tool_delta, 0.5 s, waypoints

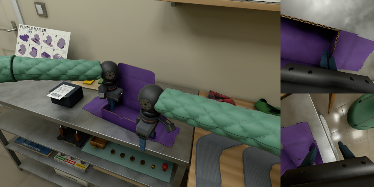R 51 520 427, 0 100 1, -47 0 -88, 71. L -119 548 650, 1 100 1, -89 0 46, 2. Base. Camera 563, 3 57 82, 100 -5 0

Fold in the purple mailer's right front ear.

R472460503499500500501 L501501516500501500498 B500500500
